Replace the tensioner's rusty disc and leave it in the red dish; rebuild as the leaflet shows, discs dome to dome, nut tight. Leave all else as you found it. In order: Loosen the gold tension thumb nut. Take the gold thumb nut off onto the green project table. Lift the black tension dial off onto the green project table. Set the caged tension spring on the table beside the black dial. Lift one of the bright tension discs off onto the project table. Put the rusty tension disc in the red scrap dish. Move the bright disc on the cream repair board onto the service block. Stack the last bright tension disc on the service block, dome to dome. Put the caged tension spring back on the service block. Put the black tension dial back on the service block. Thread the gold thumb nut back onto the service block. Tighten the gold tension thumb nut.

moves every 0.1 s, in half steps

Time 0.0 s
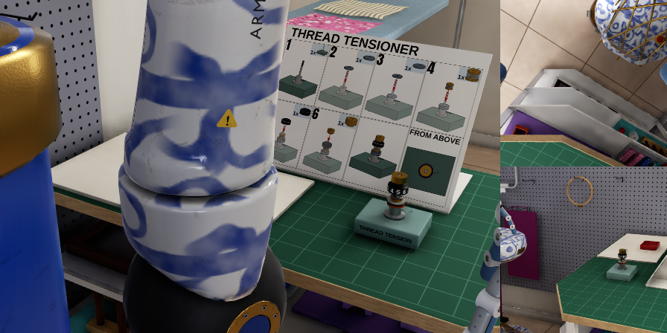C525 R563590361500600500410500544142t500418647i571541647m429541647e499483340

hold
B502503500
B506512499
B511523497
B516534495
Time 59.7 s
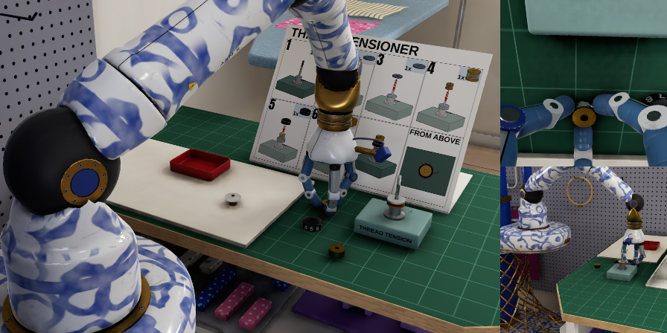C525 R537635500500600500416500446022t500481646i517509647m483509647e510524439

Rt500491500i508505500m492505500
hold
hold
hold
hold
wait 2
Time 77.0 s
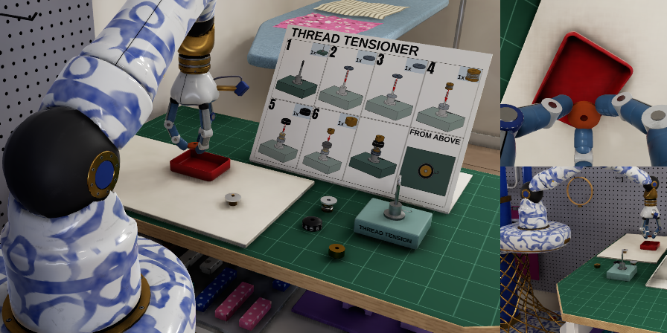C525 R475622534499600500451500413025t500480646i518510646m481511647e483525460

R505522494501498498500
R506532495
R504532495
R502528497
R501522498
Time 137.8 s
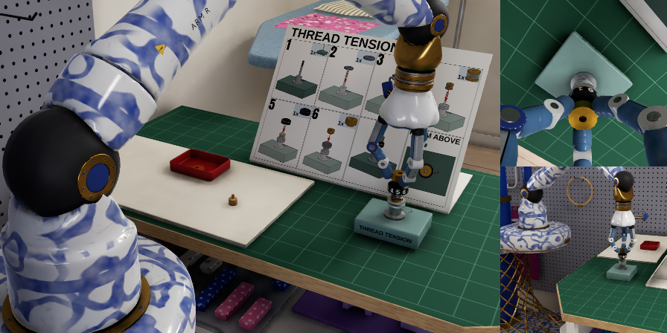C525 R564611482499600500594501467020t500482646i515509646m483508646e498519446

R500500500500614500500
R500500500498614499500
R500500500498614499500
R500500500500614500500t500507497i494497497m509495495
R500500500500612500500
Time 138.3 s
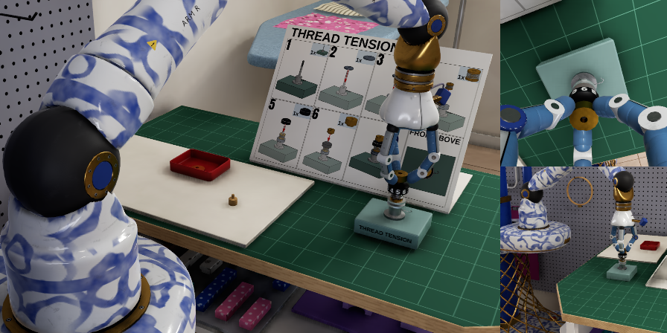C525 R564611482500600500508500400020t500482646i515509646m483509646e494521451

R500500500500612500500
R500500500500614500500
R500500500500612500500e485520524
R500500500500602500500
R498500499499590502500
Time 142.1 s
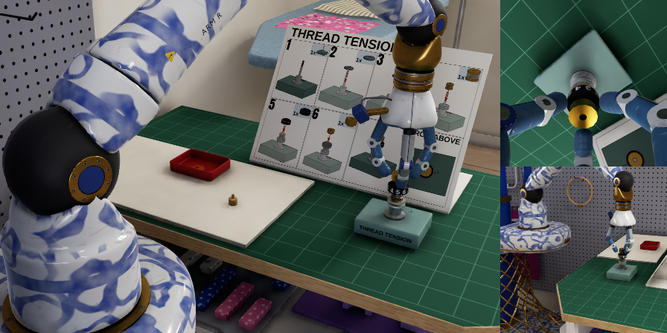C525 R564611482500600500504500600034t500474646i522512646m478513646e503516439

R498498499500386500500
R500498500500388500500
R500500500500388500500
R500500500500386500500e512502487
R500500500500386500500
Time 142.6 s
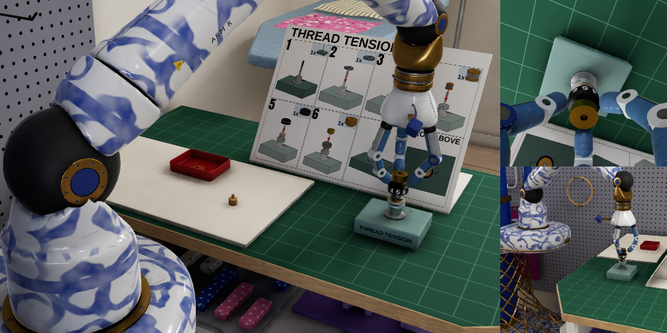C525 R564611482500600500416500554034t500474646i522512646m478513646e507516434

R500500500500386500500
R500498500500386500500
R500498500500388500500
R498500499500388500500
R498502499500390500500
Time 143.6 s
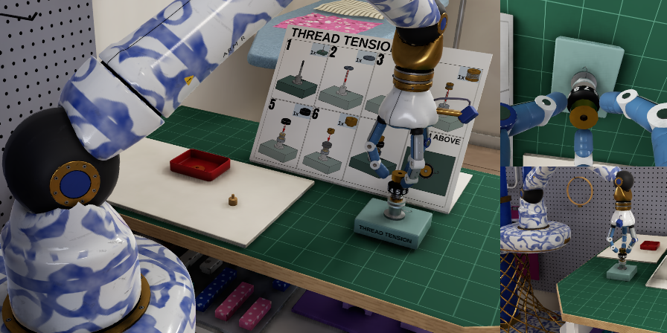C525 R564611482500600500424500435034t500474646i522512646m478513646e513517427

hold
Rt500501500i499500500
R500500500500502500500t500505500i496498500m503498500
hold
R500500500500502500500t500505500i496498500
R500500500500502500500t500505500i496498500m503498500
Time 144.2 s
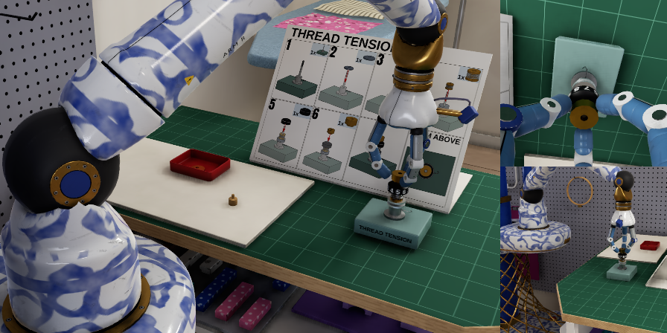C525 R564611482500600500423500436026t500479646i518511646m481511646e513517427

R500500500500502500500t500505500i496498500m503498500
R500500500500502500500t500502500i496498500m503498500
R500500500500510500500t500499500i501500500m501500501
R500500500500548500500t500504498i496497498m503498499
R500500500500588500500t500508497i492495496m507496497
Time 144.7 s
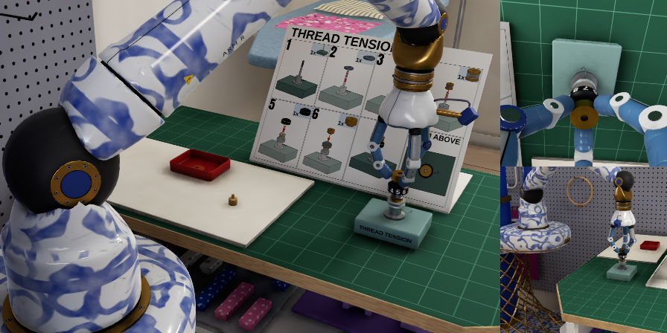C525 R564611482500600500414500448022t500481647i517509647m483510647e512517428

R498500499500608500500t500508497i491496496m507495496
R498498499500612500500i491496496m507496496
R498498499500614500500
R499498502500614500500
R499498502500614500500
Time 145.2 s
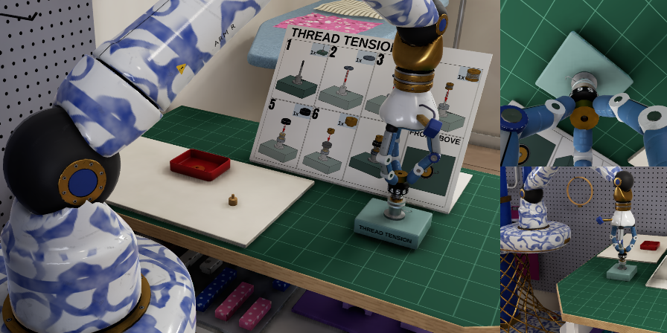C525 R564611482500600500411500546020t500483647i516509646m484509646e508516433

R499498502500614500500
R499498502500612500500
R499498502500612500500
R499498502500614500500
R499498502500614500500
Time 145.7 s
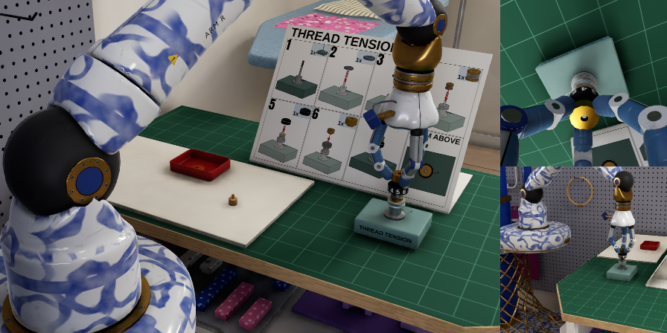C525 R564611482500600499495501600020t500482647i516509646m484509646e504516438

R499498502500612500500
R499498502500612500500
R500498503500614500500
R502500501500614500500
R502500501501614498500
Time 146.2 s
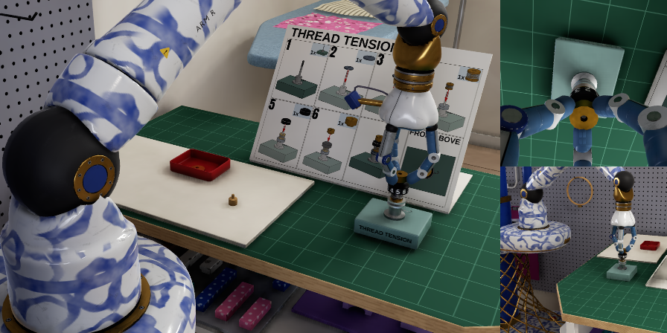C525 R564612482499600499583501555020t500482647i515509646m483508646e500518443

R500498500501612498500
R500498500500612500500
R502500501500614500500i493495497m508498497
R500500500500614500500
R500498500500614500500
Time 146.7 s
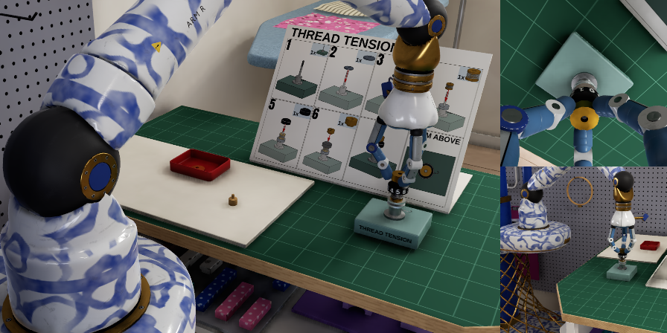C525 R564611482500600500590500456020t500483647i516509646m483509646e496519448

R500500500500612500500e482514524
R501500498500612500500
R501500498500614500500
R501500498499614502500t500507497i491495496m506496497
R500500500499614502500
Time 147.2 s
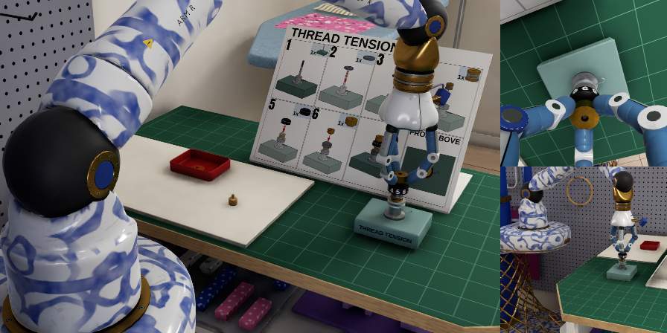C525 R564611482500600501508501400020t500483647i516509647m484509646e492523454

R500500500499612502500
R498500499498612499500
R498500499498614499500
R498500499500614500500e486522522
R498500499500606503500
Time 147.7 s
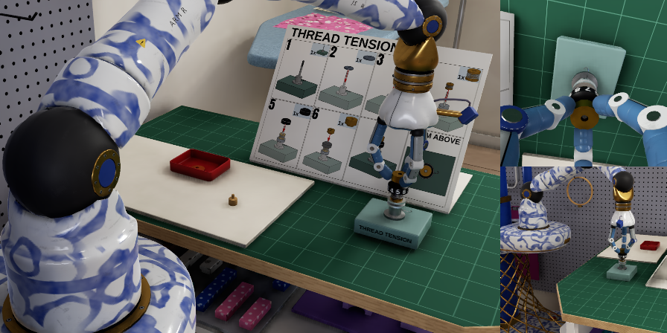C525 R564611482501600500418501443020t500483647i516509647m484509646e489528458

R498500499499566502500
R498500499500526500500
R497500500500504500500
hold
Rt500505498i494497497m505498498
Rt500502499i498499499m502499499
Rt500499500i501500500m499500500
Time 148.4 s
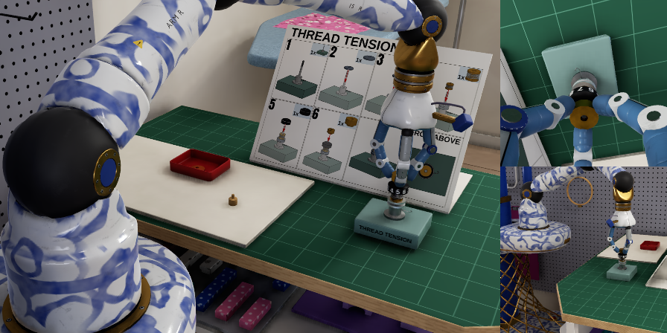C525 R564611482500600500405500470021t500482647i516509647m483509646e488529460

R498500499500496500500t500499500i501501500m499501500
R498500499500488500500t500499500i501501500m498501500
R500500500500452500500t500498500i502502500m498502500
R500500500500412500500t500494499i505503500m495503500e507490490
R500498500500390500500i504503500m497503500
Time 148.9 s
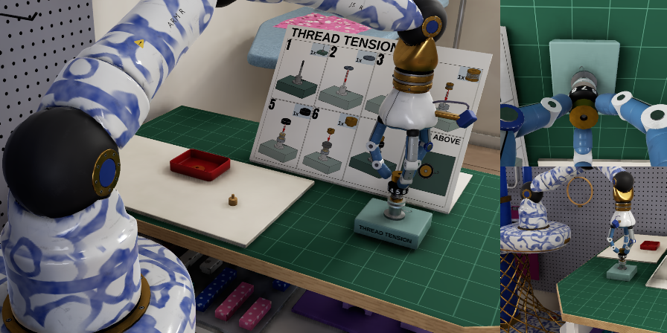C525 R564612482500600500415500448026t500479647i519510647m481510646e489528459

R500500500500386500500
R500498500500386500500t500499500
R501498498500386500500m499500501
R500498500501386498500
R500500500503388500500
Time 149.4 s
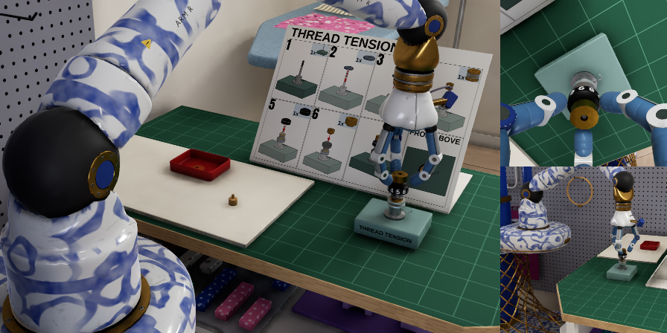C525 R564612482500600500512500401035t500474646i522513647m478512647e492523454

R500500500500388500500e512488484
R500498500500386500500
R500498500500386500500
R501498498500386500500
R500500500500386500500
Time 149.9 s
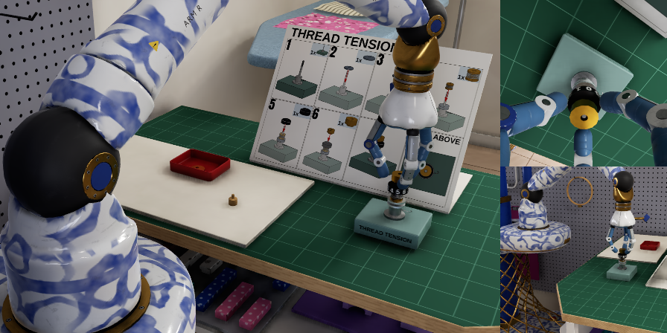C525 R564612482500600500592500460035t500474646i522513647m478512647e495520449

R502500501500388500500
R500498500500388500500
R500500500500386500500
R500500500500386500500
R500498500500388500500e512494484
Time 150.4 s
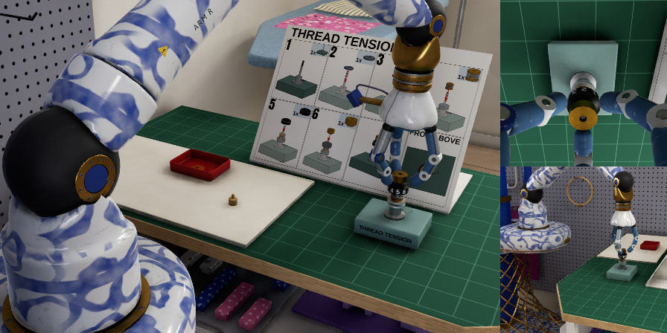C525 R564612482500600500581500559035t500474646i522513647m478512647e500517443

R500498500500388500500
R500500500500386500500
R501500498500386500500
R500500500500386500500
R500500500500386500500
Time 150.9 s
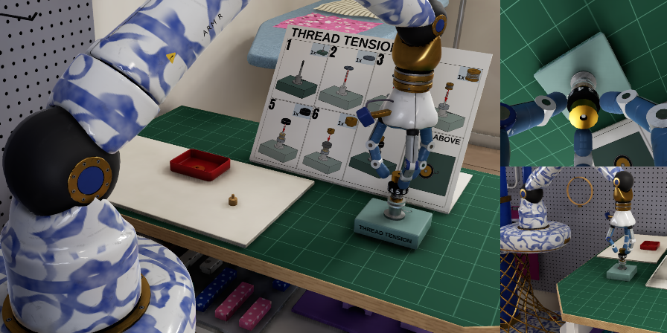C525 R564612482500600500490500599035t500474646i522513647m478512647e504516438

R500498500500388500500
R500498500500388500500
R500500500500386500500
R500500500500386500500
R500500500500386500500
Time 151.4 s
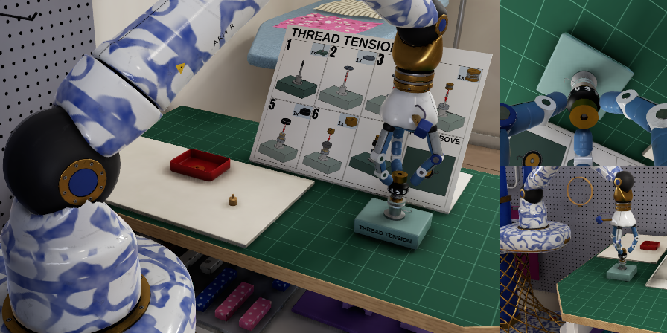C525 R564612482500600500409500541035t500474646i522513647m478512647e508516432

R498500499500388500500
R498500499500388500500
R500500500500386500500
R500500500500394500500
R501500498500434500500
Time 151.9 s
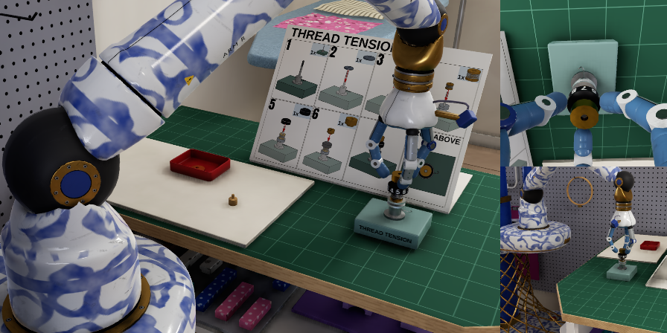C525 R564612482500600500417500444035t500474646i522513647m478512647e513518427

R500498500500474500500
hold
R500500500
Rt500502500i497498500m503499500
R500500500500502500500t500504500i495497500m505498500
